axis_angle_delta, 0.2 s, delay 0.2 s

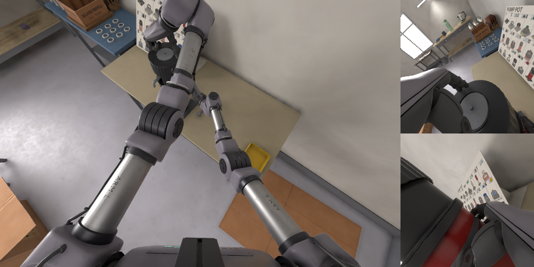R 702 135 205, 11 99 -1, 99 -11 0, 96, tips 15 -20 119, 27 113 119, 5 115 119, -17 114 118, -41 109 99. L 704 154 403, 1 3 -100, -42 -90 -3, 96, tips 17 12 123, 26 -105 125, 5 -107 125, -11 -40 66, -27 -38 60. Base. Camera 215 1 789, 35 1 -94, 2 -100 0

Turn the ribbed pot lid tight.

right position: 0.0 0.0 0.0; rotation: -0.14 -0.03 -0.99 0.2; thumb: 0.0 1.1 0.4; index: 0.0 -0.3 0.1; middle: 0.0 0.0 0.0; ring: 0.0 0.0 0.0; little: 0.0 0.0 0.0
left position: -0.3 0.0 -1.1; rotation: 0.00 0.01 -1.00 41.3; gripper: 8.8; thumb: 0.0 -0.3 0.0; index: 0.0 0.0 0.0; middle: 0.0 0.7 0.2; ring: 0.0 0.0 0.0; little: 0.0 0.0 -0.1
base: 0.0 0.0 0.0
